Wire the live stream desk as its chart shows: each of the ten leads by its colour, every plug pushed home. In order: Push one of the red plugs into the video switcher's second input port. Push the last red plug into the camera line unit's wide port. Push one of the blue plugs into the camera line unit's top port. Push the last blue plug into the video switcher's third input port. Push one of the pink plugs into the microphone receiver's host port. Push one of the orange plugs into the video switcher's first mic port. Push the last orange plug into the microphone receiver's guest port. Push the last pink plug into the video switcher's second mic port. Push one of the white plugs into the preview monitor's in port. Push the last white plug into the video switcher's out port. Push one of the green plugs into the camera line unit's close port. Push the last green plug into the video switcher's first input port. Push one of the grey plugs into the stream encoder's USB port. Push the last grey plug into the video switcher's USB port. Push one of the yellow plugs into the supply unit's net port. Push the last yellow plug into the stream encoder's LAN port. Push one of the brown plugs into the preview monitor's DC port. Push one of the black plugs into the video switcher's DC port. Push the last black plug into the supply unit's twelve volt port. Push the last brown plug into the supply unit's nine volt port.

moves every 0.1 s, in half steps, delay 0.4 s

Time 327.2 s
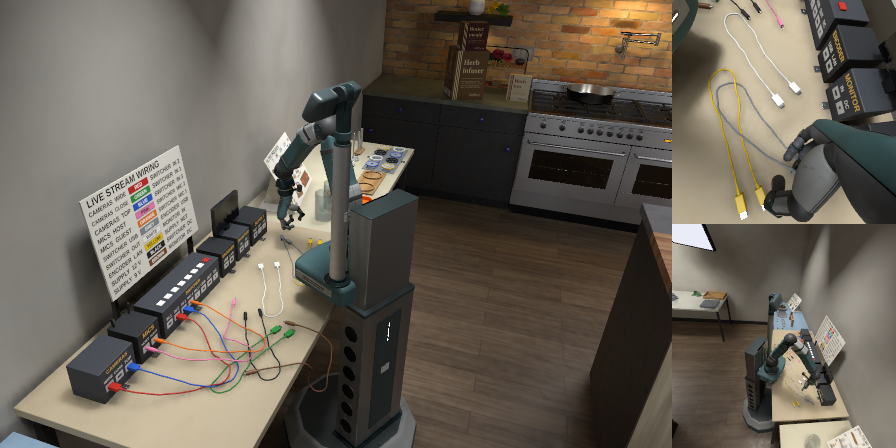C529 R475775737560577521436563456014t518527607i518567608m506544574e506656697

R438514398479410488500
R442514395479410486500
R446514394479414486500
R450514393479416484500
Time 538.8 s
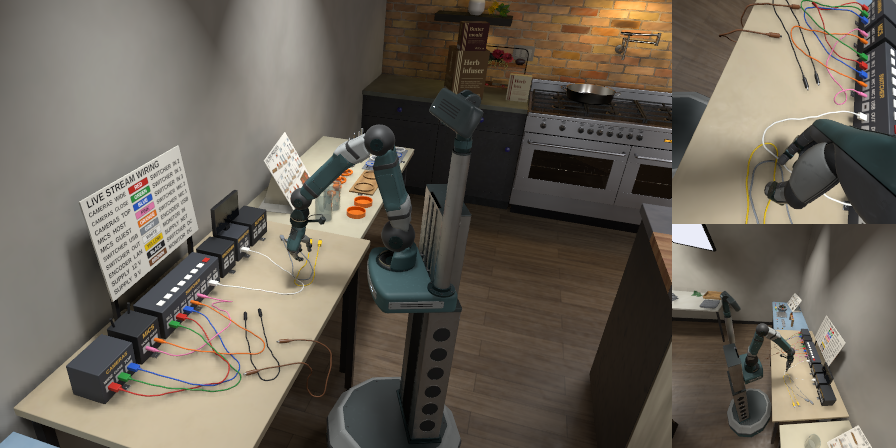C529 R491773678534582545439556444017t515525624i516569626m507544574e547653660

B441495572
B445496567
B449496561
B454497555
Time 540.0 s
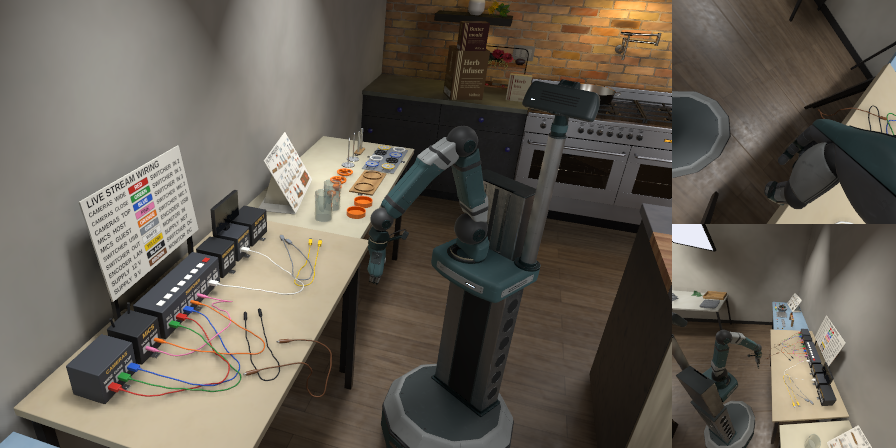C529 R554773648505582556479556420017t515525624i516569626m507544574e613653663

R500500500
hold
hold
hold
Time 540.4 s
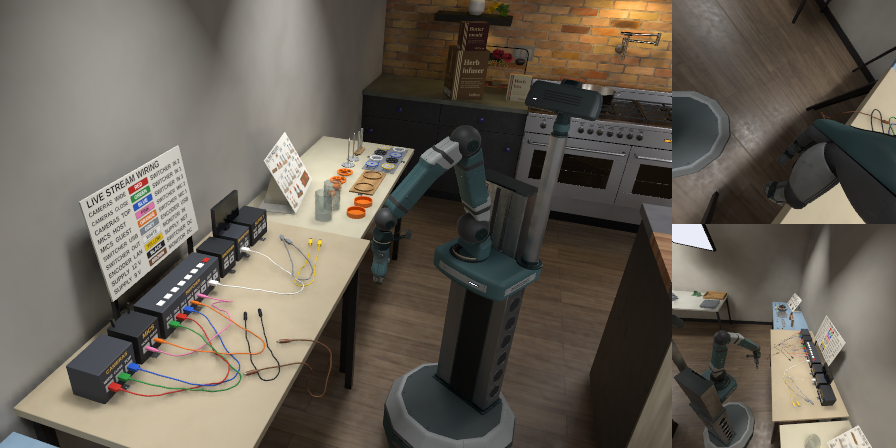C529 R555773648504582556480556420017t515525624i516569626m507544574e616653664

hold
R481502520499508504500t500498500i499501499 B500500500
R461506544498518511500
R438508571495526515500
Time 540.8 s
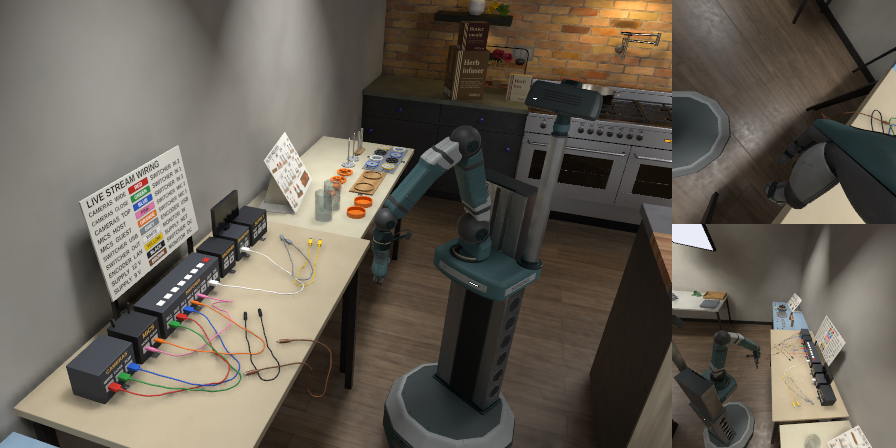C529 R555773648504582556480556420017t515525624i516569626m507544574e616653664

R419510590496532521500i500501500
R411512600496534523500
R410512604497532525500
R410512606499528527500
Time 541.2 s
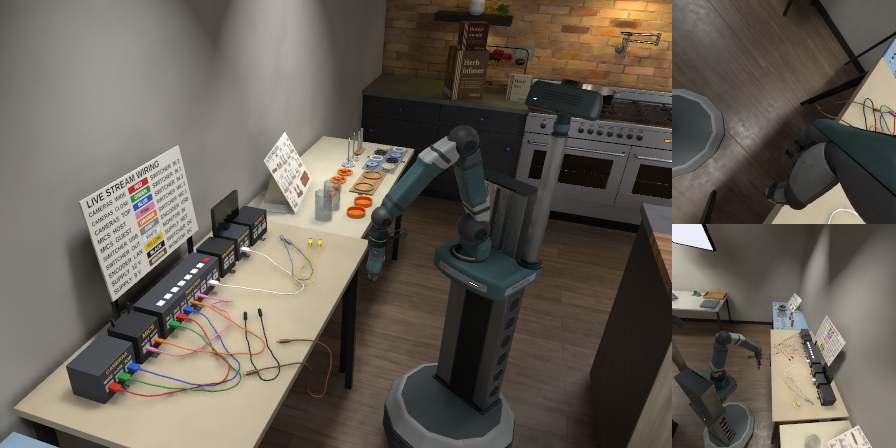C529 R550774654505584555470554421018t515523624i515570625m507544574e615653665

R410512606501526526500
R410514606501524526500
R410514606503522526500
R412512604505520526500
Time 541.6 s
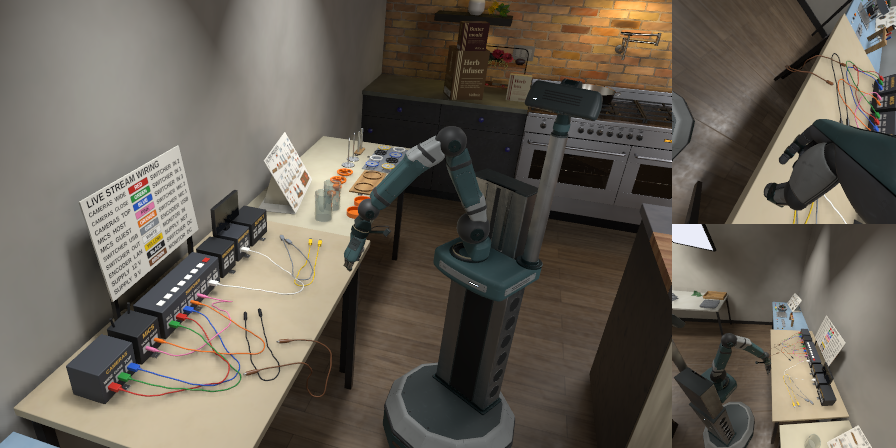C529 R531777674504586551444544430019t515523624i515570625m507544574e607656670

R412512604505518526500
R412514604505516528500
R411514602507516527500
R411514602507514525500
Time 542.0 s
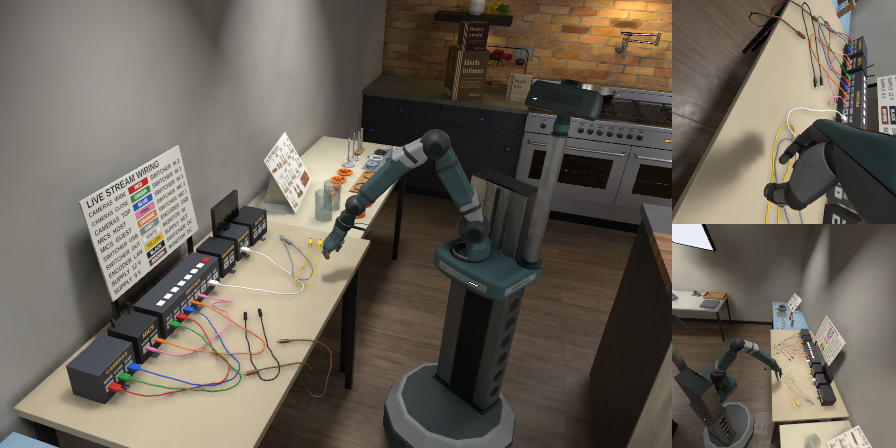C529 R511780696498585552425533443019t515523624i515570625m507544574e595661677

R411514602507514525500
R411514600509512525500
R412516598509510525500
R417518591508510523500
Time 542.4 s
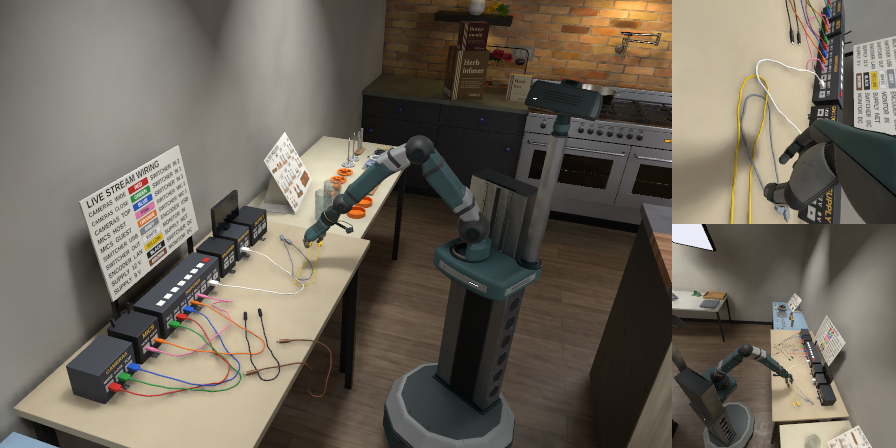C529 R492782718489582556414520454019t515523624i515570625m507544574e584670686

R426522581508508521500
R451524554507504515500
R474524525504502509500
R489514508
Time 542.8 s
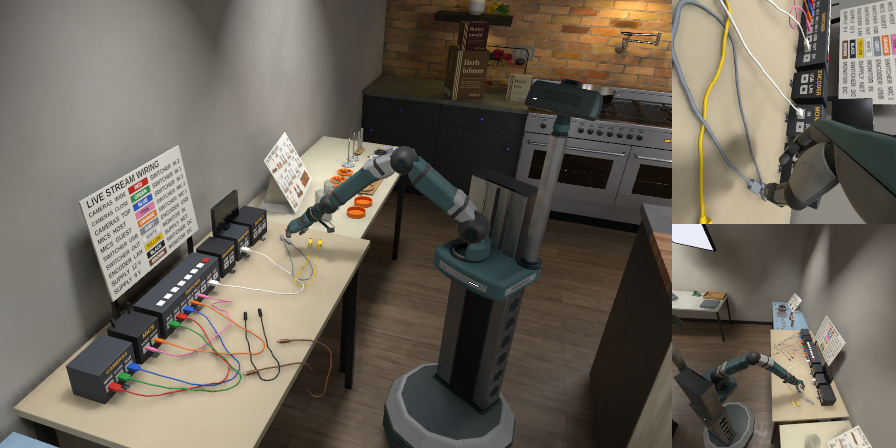C529 R473786739481577561407507463019t515523624i515570625m507544574e573683695

hold
hold
hold
R493514518502500502500
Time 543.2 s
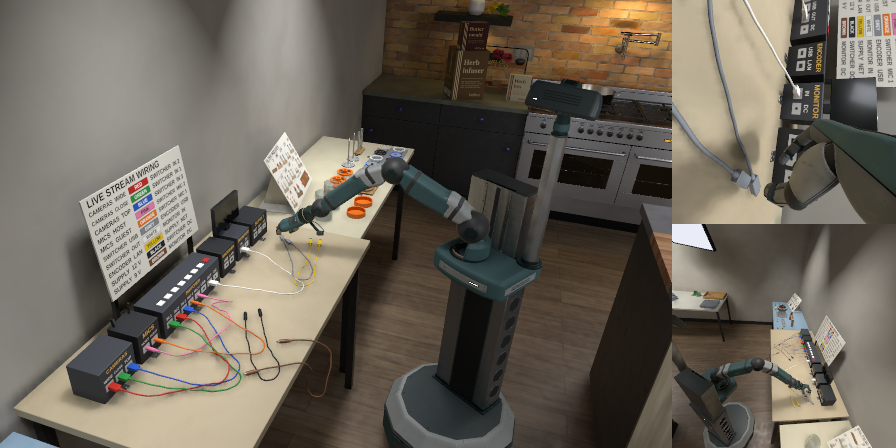C529 R463790750477573564406500466019t515523624i515570625m507544574e567696701

R487530537504502501500
R484544546502504500500
R485548539502504500500
R490538524502502502500
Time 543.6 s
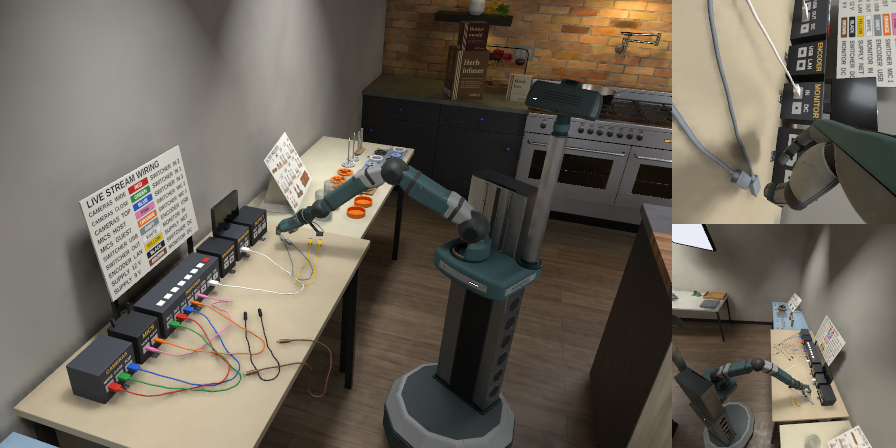C529 R463791750477572565406500466019t515523624i515570625m507544574e567697701

R496524511
hold
R500502500
hold
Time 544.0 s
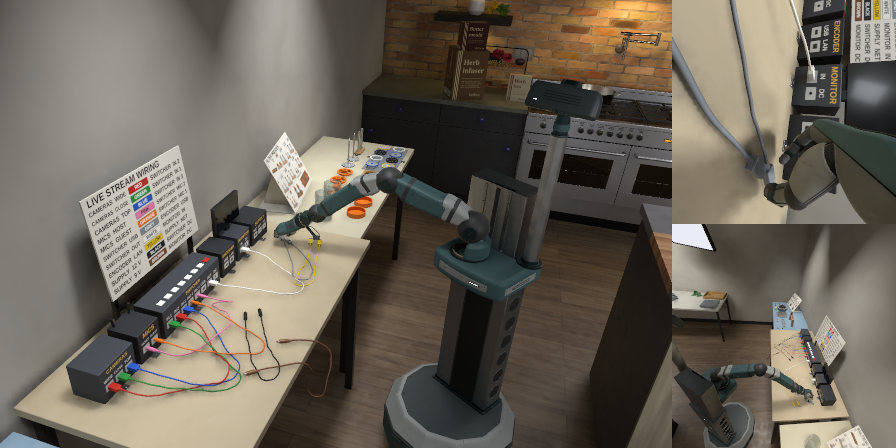C529 R460800759478571567405501468019t515523624i515570625m507544574e564707705

hold
Rt500505500i500496500
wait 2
Rt500504500i500496500
Rt500504500i500496500
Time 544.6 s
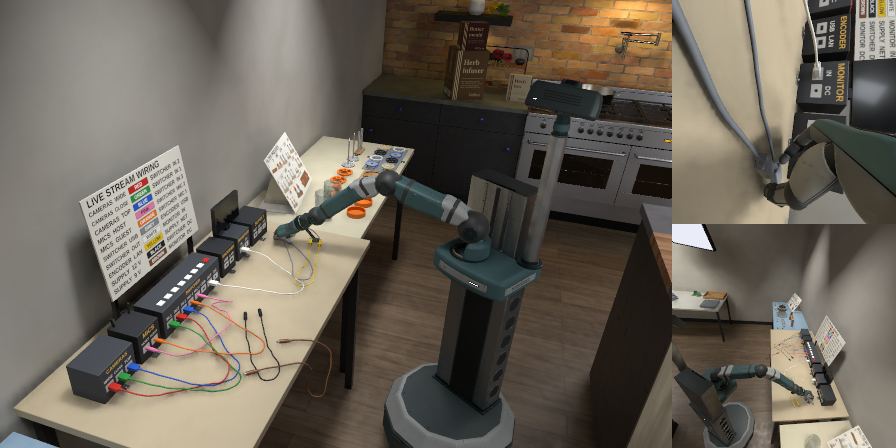C529 R460802760478571567405500469019t515523624i515570625m507544574e563711706

Ri500496500
Rt500503500i500496500
Rt500503500i500496500
Rt500504500i500496500
